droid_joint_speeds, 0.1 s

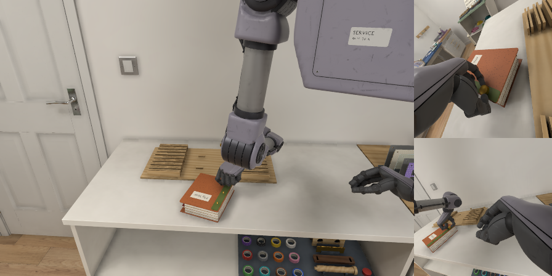R joints -35 -5 117 70 -66 -31, 212 -16 194, -19 83 -53, 92 34 20, 4, tips 15 37 125, 21 57 125, 5 57 125, -12 57 122, -30 58 110. L joints -10 5 82 -13 -104 150, 217 385 54, 0 0 -100, 86 -50 0, 9, tips 16 -28 109, 22 -62 110, 5 -44 74, -11 -40 66, -27 -38 59. Torso joints 753. Base. Camera -551 30 690, 77 45 -46, 50 -87 -2

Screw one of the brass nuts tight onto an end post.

[0.00, 0.00, 0.00, 0.00, 0.00, 0.00, 0.95, 0.000, 0.000, 0.000, 0.000, 0.000, 0.000, 0.000, 0.000, 0.000, 0.000, 0.000, 0.000, 0.000, 0.000, 0.000, 0.00, 0.00, 0.00, 0.00, 0.00, 0.00, 1.00, 0.000, -0.036, -0.027, -0.013, 0.040, -0.033, 0.000, 0.000, -0.021, 0.001, 0.000, -0.013, 0.000, 0.000, -0.011, 0.000, 0.000, 0.000, 0.00]
